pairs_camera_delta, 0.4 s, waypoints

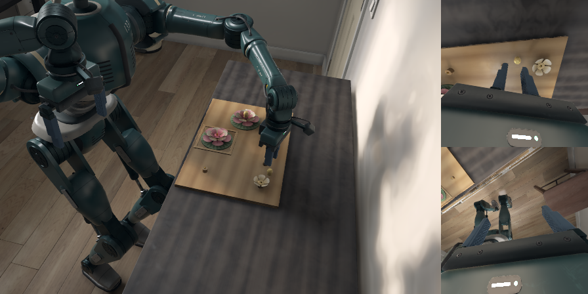R -283 -45 779, -5 75 66, -49 56 -67, 110. L 147 31 1118, -5 75 66, -52 54 -66, 28. Base. Camera 832, 5 -74 -67

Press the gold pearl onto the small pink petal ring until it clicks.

R: position x=+0 y=+0 z=+0 | L: position x=+1 y=+7 z=+1 rotation rx=-0.1 ry=+0.2 rz=-0.2
